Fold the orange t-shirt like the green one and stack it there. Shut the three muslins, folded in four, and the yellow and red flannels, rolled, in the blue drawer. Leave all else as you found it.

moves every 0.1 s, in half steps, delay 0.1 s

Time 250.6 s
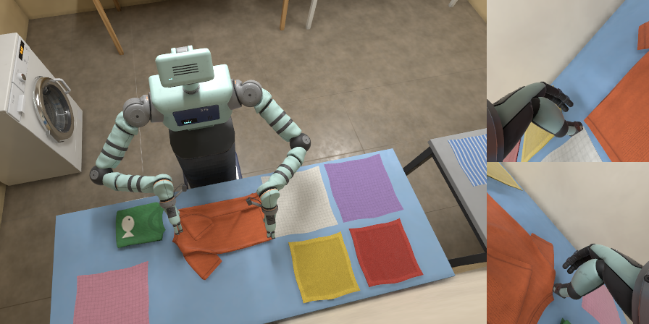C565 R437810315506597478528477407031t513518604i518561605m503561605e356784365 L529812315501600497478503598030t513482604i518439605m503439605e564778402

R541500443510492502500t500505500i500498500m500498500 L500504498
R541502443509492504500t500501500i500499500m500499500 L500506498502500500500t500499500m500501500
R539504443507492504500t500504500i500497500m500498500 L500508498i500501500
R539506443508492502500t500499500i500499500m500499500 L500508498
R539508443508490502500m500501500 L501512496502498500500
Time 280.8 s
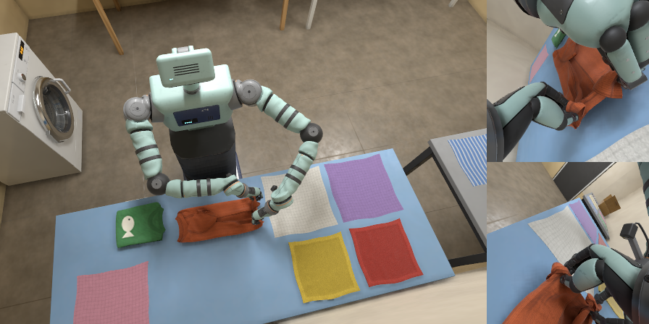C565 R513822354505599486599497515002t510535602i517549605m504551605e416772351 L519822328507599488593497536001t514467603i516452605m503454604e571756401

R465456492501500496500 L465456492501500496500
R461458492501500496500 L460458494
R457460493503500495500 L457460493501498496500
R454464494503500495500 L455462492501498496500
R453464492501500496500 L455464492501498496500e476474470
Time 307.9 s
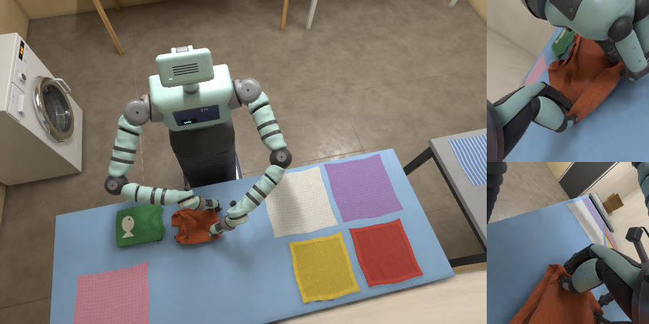C565 R468833343502599489599500517007t512531603i518550604m503552605e374779354 L474833315503599490595500530007t513470603i517451605m503450604e540768378

Rt501500501i500499500m500499500 Lt501496499i500501500m500501500
Rt502513495i499490496m500494497 L502502502t501487496i500506498m501504499
Rt504523489i499482492m500490495 Lt502484494i500509497m501505498
Rt504523488 Lt502485494i500509496m500506498
R500502502t504524487i499482492m501490496 Lt503477488i499515493m500509496
Rt504525487 Lt504473486i499517492m500510496
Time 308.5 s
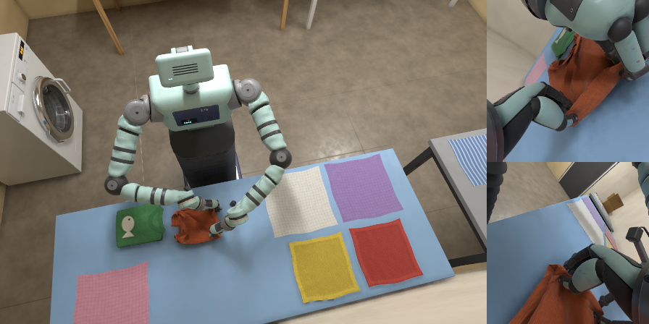C565 R468833343502599489599500517003t513534602i518549604m503550604e373779354 L474833315503599490595500530003t513467603i518452604m503451604e540768378

Ri499481491 Li499517492
Rt505525487m500490496 Lt504473486
R500502500 Lt504473485i500518492m501510496
Lt503472485
Ri501480491m501489495 L502502502m501510495
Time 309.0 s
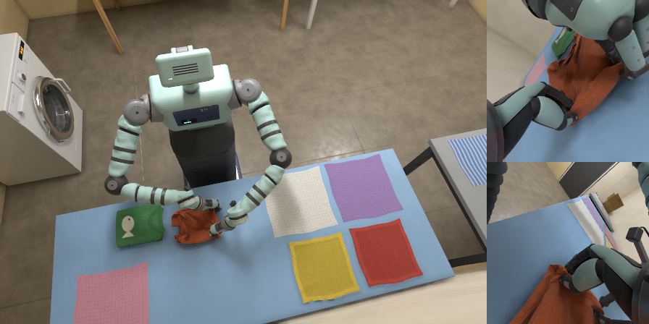C565 R468833343502599489599500517003t512534602i515549604m503550605e374779354 L474833315503599490595500530001t513467603i518453604m504452604e540768378

Rt505526486 Lt504471484i499518491m500510495
hold
hold
hold
Li497517492
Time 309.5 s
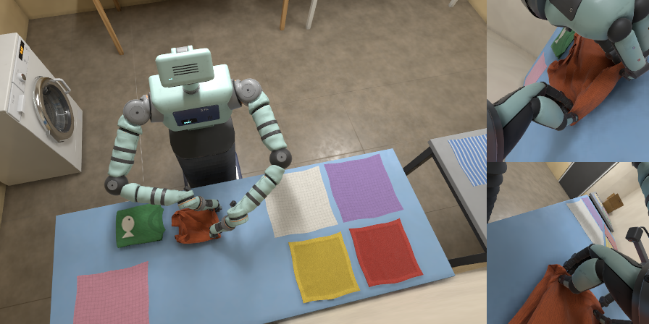C565 R468833343502599489599500517003t513534602i518548605m504550605e374779354 L474833315503599490595500530000t513467604i519454604m502454604e540768378

hold
hold
Lm501510496
Li497517491
Lt504470483
Li497518491m502509496
Lt504469483
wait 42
R498490502 L500492502
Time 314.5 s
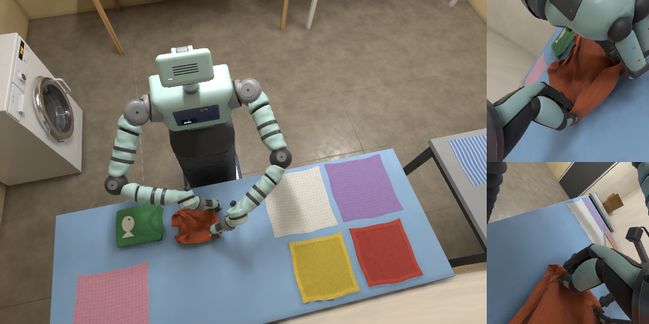C565 R468833343502599489599500517003t513534602i518548605m504550605e374779354 L474833315503599490595500530000t513468604i518455604m503455604e540768378

R496476501 L498478502
R495460503 L493460503
R495444505m500489495 L491446504m501510495
R497438505 L493440505
R497438505502500500500 L497440505
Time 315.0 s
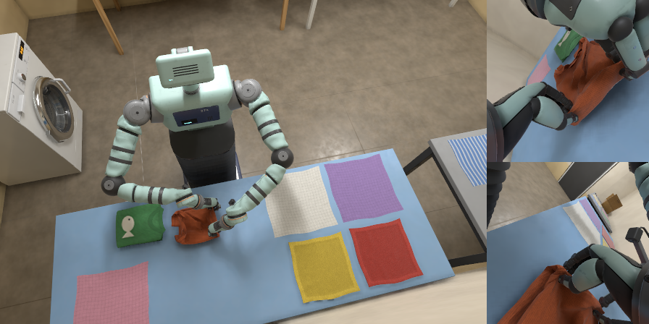C565 R467824343502599489599500517002t513534603i518548605m504549605e371772352 L473824315503599490595500530000t513468604i518455604m503454604e542761377

R499440506i498480490 L499440506
R501440504500500500500 L499440506
R501440506 L499440506
R501440506498500500500t504527485 L500440508498500500500e506460499
R500440508 L502440509
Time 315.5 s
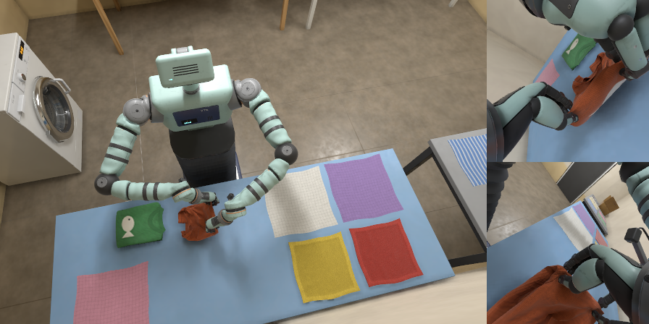C565 R466808344502599489599500516002t512533603i517548605m504549605e371762349 L473808316503599489595500530000t513468604i518455604m503454604e545751377

R502440509498500500500 L502438509498500500500
R502440509496500499500 L502440509498500500500
R502440509 L502440509496500499500
R504442509498500500500 L504442509
R506442510498500500500 L506440510
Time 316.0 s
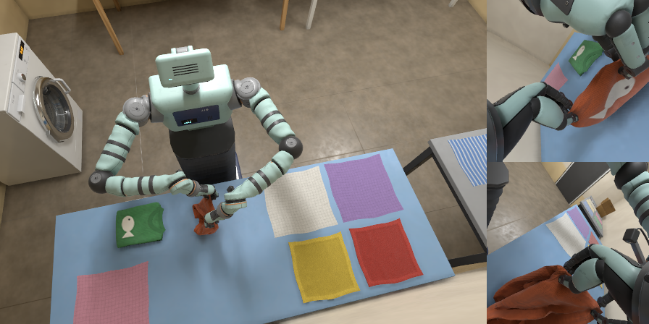C565 R467792346502599487599500516002t512534603i517548605m504549605e371752347 L473792318504599487595500530000t513468604i518455604m503454604e548741379

R510440510 L508440510498500500500
R512442511498500500500 L512442511
R516444512 L516444512498500498500
R518444512498500500500 L517444514
R522444513498500500500 L519444514498500500500
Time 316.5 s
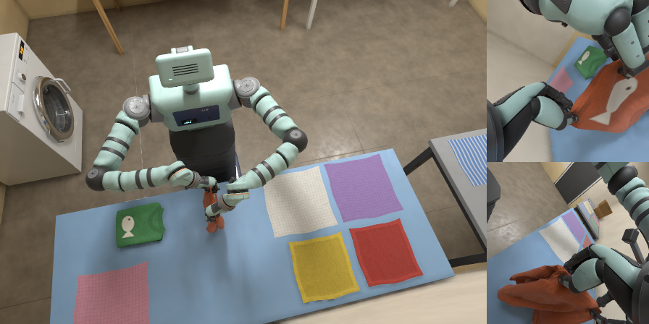C565 R470776348503599485599500516002t512534603i517548605m504549605e375741346 L477776320505599485595500530000t513468604i518455604m503454604e551733382

R522446513 L522446513e515470517
R518456512498500500500 L518456512498500500500
R512470509 L512470509
R505484505498500500500 L505484505
L500492502
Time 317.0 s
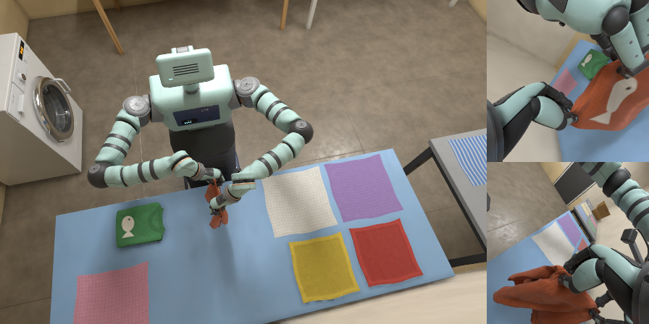C565 R475765350503599484599500516002t512533603i517548605m504549605e380734346 L481765323505599484595500531000t513468604i518455604m503454604e554727386

hold
hold
hold
hold
hold
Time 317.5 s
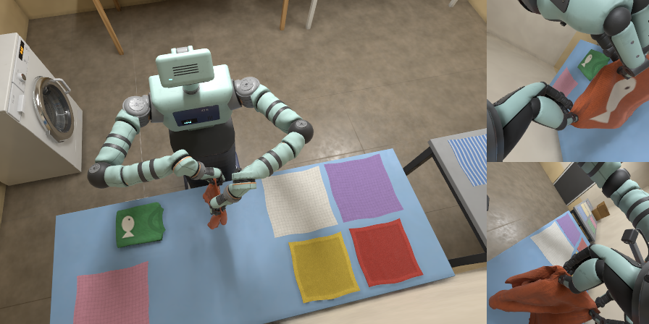C565 R475765350503599483599500516002t512533603i517548605m504549605e380734346 L481765323505599484595500531000t513468604i518455604m503454604e554727386

hold
R500496502
hold
hold
hold
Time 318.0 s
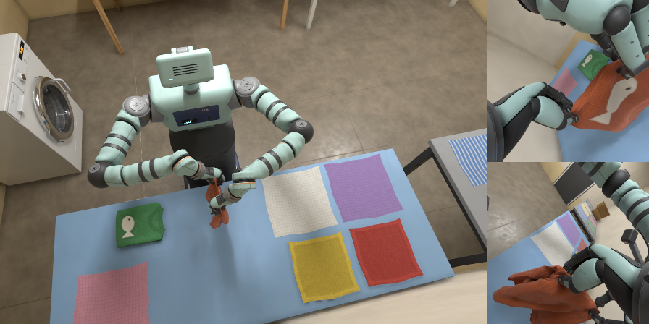C565 R475765350503599483599500516002t512533603i517548605m504549605e380734346 L481765323505599484595500531000t513468604i518455604m503454604e554727386

hold
hold
hold
hold
hold
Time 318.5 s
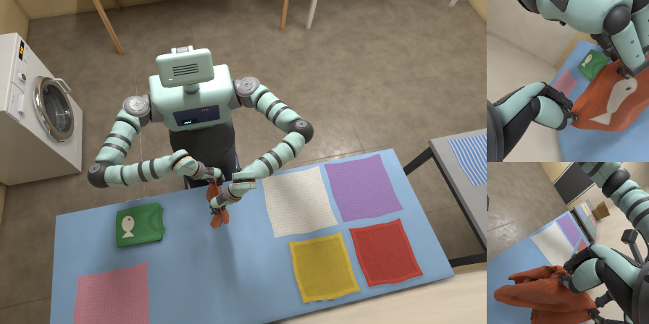C565 R475765350503599483599500516002t512533603i517548605m504549605e380734346 L481765323505599484595500531000t513468604i518455604m503454604e554727386

hold
hold
hold
hold
hold
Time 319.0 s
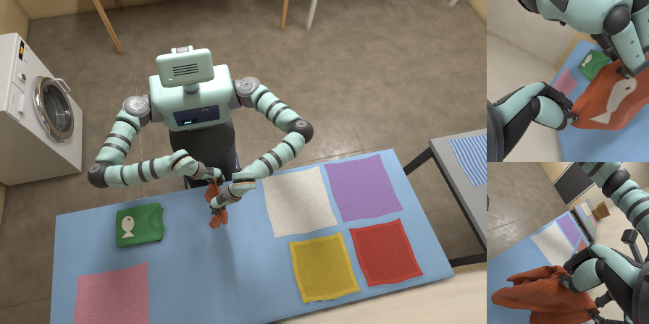C565 R475765350503599483599500516002t512533603i517548605m504549605e380734346 L481765323505599484595500531000t513468604i518455604m503454604e554727386

hold
hold
hold
hold
hold
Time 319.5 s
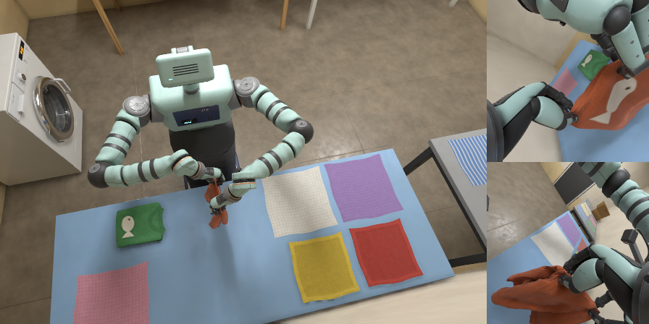C565 R475765350503599483599500516002t512533603i517548605m504549605e380734346 L481765323505599484595500531000t513468604i518455604m503454604e554727386

B500497500
B498488500
B496475501
B494463501
B493453501
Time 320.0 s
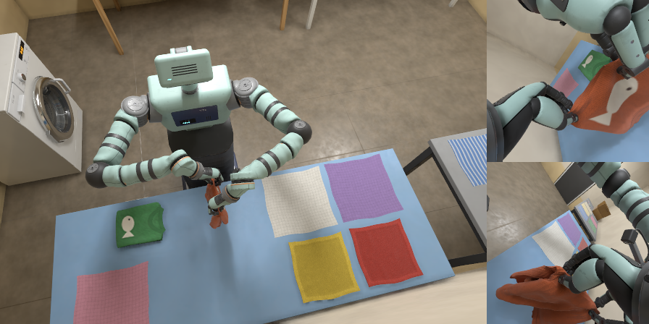C565 R470765350502599483599501517002t512533603i517548605m504549605e369734345 L476765322505599484595501531000t513468604i518455604m503454604e543727385

B492446502
L498498502 B491440502
B491439502
B491440502
B492444501
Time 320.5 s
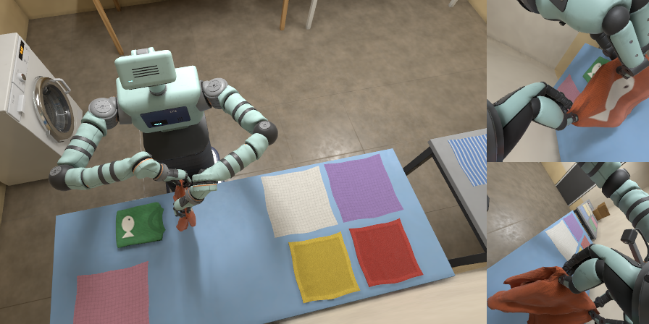C565 R437765348503599483598500517002t512533603i517548605m504549605e339734342 L443765320506599484595500531000t513468604i518455604m503454604e512727384

B493451501
B494461501
B495471501
B498484501
hold
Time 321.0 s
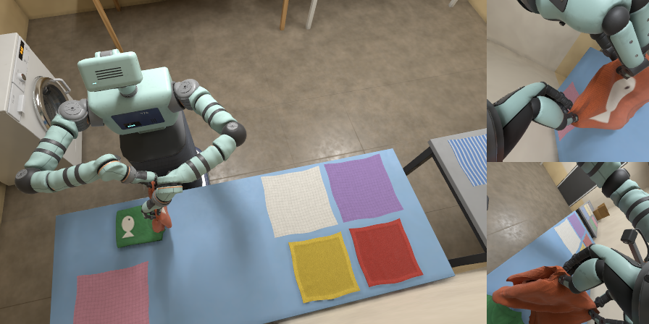C565 R414765346504599483598499518002t512534603i517548605m504549605e320734340 L420765319506599484595499532000t513468604i518455604m503454604e493727383

hold
hold
hold
hold
hold
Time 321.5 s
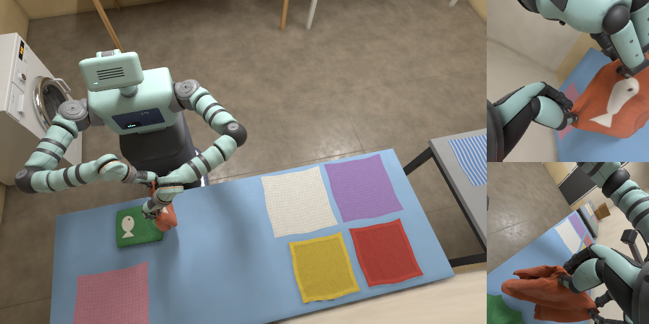C565 R415765346503599483598500518002t512533603i517548605m504549605e320734340 L422765319505599484595500532000t513468604i518455604m503454604e493727383

hold
hold
hold
hold
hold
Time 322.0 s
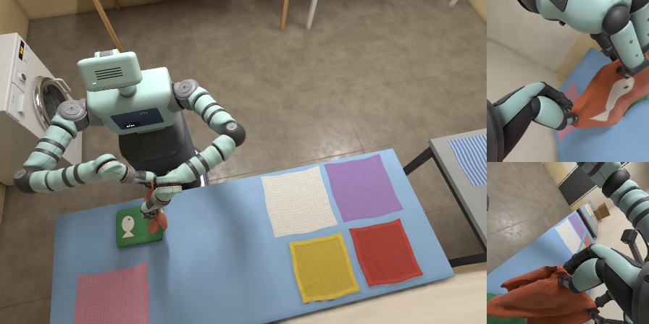C565 R415765346503599483598500518002t512533603i517548605m504549605e320734340 L421765319506599484595500532000t513468604i518455604m503454604e493727383

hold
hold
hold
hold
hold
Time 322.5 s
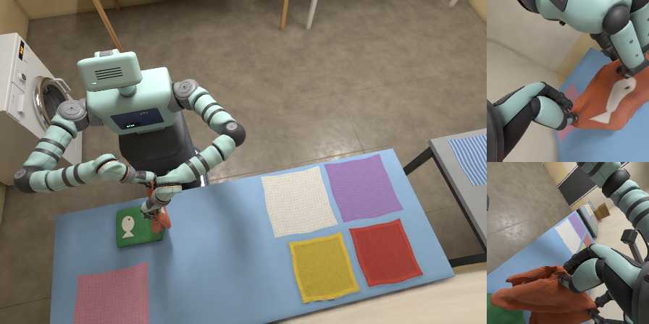C565 R415765346503599483598500518002t512533603i517548605m504549605e320734340 L421765319506599484595500532000t513468604i518455604m503454604e493727383

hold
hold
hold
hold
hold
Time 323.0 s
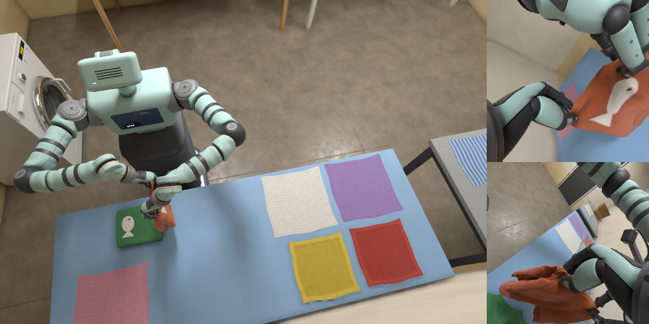C565 R415765346503599483598500518002t512533603i517548605m504549605e320734340 L421765319506599484595500532000t513468604i518455604m503454604e493727383

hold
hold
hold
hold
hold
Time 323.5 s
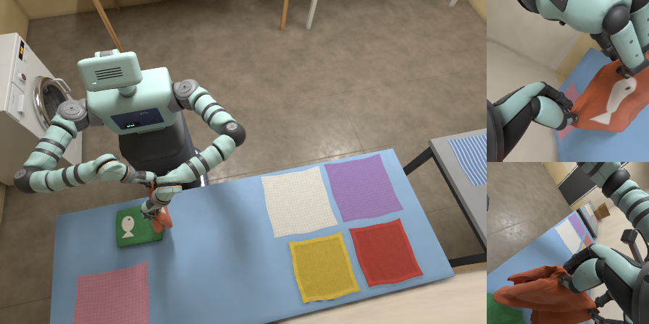C565 R415765346503599483598500518002t512533603i517548605m504549605e320734340 L421765319506599484595500532000t513468604i518455604m503454604e493727383

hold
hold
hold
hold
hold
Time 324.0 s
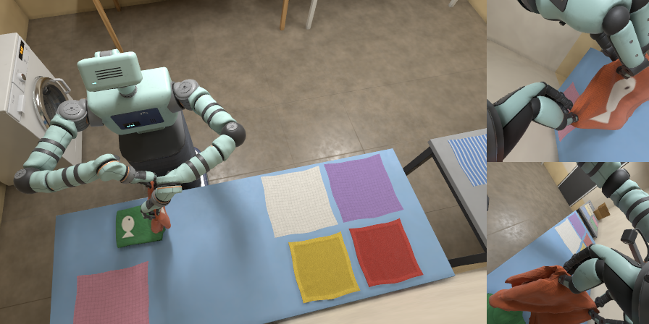C565 R415765346503599483598500518002t512533603i517548605m504549605e320734340 L421765319506599484595500532000t513468604i518455604m503454604e493727383

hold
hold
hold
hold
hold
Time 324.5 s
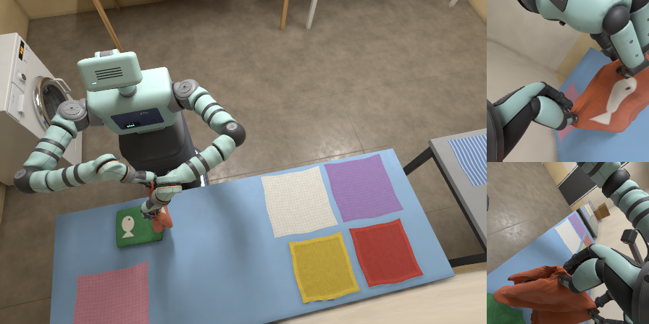C565 R415765346503599483598500518002t512533603i517548605m504549605e320734340 L421765319506599484595500532000t513468604i518455604m503454604e493727383

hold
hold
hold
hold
R499506504 L499506504
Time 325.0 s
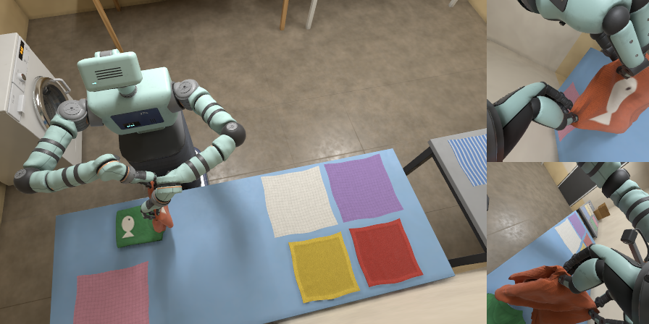C565 R415765346503599483598500518002t512533603i517548605m504549605e320734340 L421765319506599484595500532000t513468604i518455604m503454604e493727383

R497516505 L497516505500502500500
R495528505498502500500 L491528504
R491534504 L485534503498502500500
R479532501500502498500 L477532501
R470526497501500496500 L470528497500500498500
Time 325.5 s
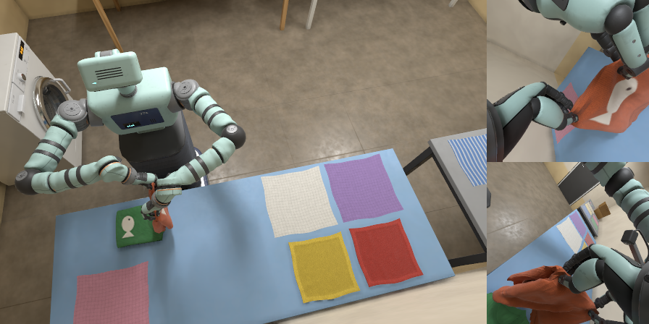C565 R413772346503598483599500517002t512533603i517548605m504549605e316739340 L419772319506598483595500530000t513468604i518455604m503454604e492731381

R464524496501500494500 L466524496501498496500
R462524495501500494500 L464522496501498496500
R464524494501500494500 L466524496501498496500
R468526495 L468526495
R468526495503500497500 L468526495500498498500
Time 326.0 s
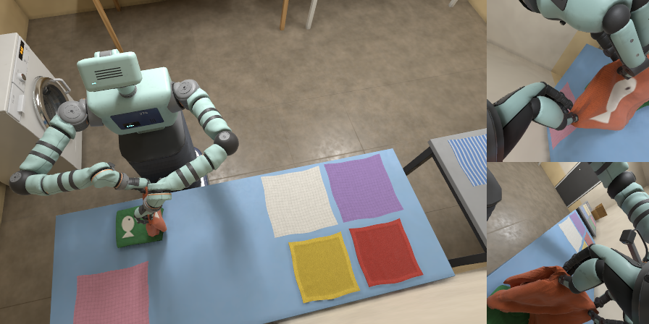C565 R404780345509598484598494516002t512534603i517548605m504549605e304747344 L410780317509598485595496532000t513468604i518455604m503454604e484733375

R468526495503500495500 L468526497500498498500
R468526495 L468526497500498498500
R470526495503500497500 L470524495500500498500
R476520499 L476520497500500498500
R482512500500500498500m500489495 L482514500502498499500
